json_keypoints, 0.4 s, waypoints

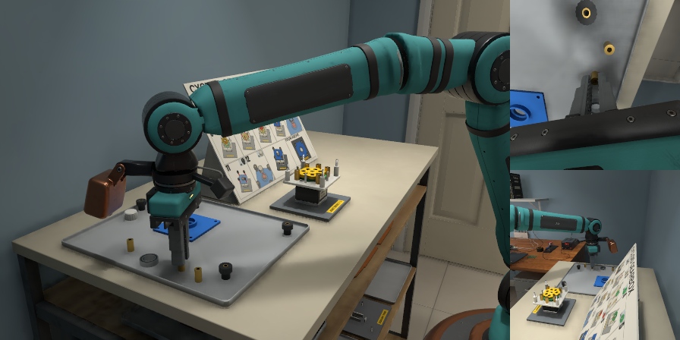R 510 681 33, 0 0 -100, -51 86 0, 11. Base. Camera -6 1088 399, 62 -72 -32, -76 -65 0
{"arm": {"points": [509.8, 681.8, 152.8, 518.0, 668.0, 32.8, 502.2, 694.9, 32.7]}, "base": [0.0, 0.0, 0.000]}

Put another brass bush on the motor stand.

{"arm": {"points": [509.8, 678.0, 174.9, 515.2, 669.1, 54.9, 505.1, 686.4, 54.8]}}
